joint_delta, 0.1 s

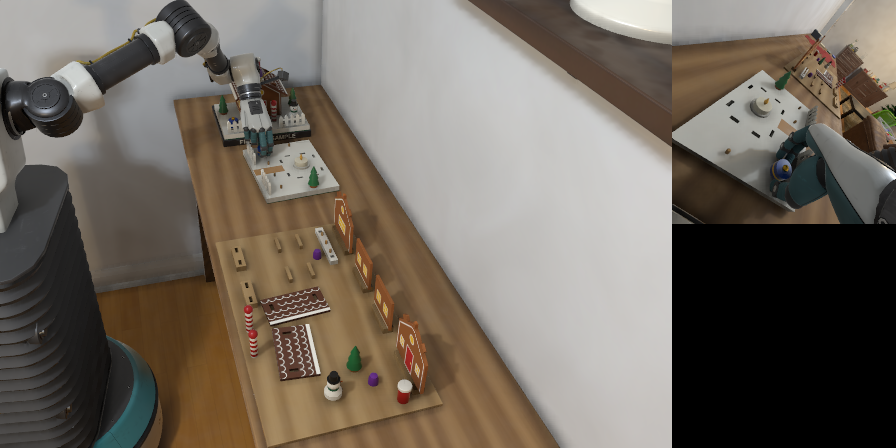R joints -42 127 78 122 -79 161, 360 -617 32, 0 1 -100, -98 -22 0, 29, tips 15 24 125, 24 68 125, 6 69 125, -10 43 56, -22 42 51. Torso joints 185. Base. Camera -1203 -581 955, 79 -13 -60, -13 -99 3

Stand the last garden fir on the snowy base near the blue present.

R502499501499499501503t500497500i500503501m500503500r500498504l500498503 B500500500
